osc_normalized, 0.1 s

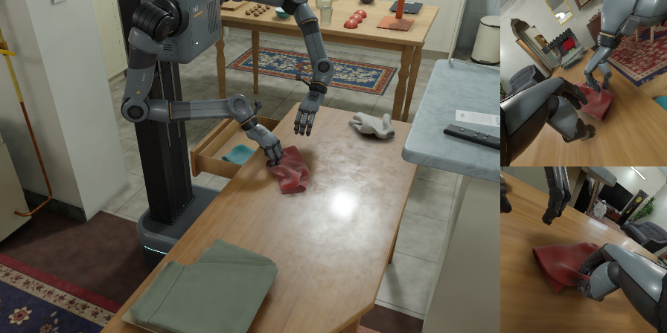R 424 -137 739, 13 10 -99, 92 -39 8, 6, tips 18 43 119, 25 62 123, 6 68 123, -14 65 121. L 491 -12 807, -10 -18 -98, -3 98 -18, 44, tips 16 -17 124, 26 -77 125, 6 -77 124, -15 -77 121. Base. Camera 883 -1440 1657, -32 76 -57, 93 38 -1

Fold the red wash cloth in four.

[0.004, -0.003, -0.003, 0.000, 0.000, 0.000, 1.00, -0.002, 0.004, 0.007, -0.002, -0.008, 0.000, 0.000, 0.000, 0.000, 0.001, -0.013, 0.000, 0.000, 0.000, 0.000, 0.000, 0.000, 0.000, 0.08, 0.000, 0.000, 0.000, 0.000, 0.000, 0.000, 0.000, 0.000, 0.000, 0.000, 0.000, 0.000, 0.000, 0.000, 0.000]
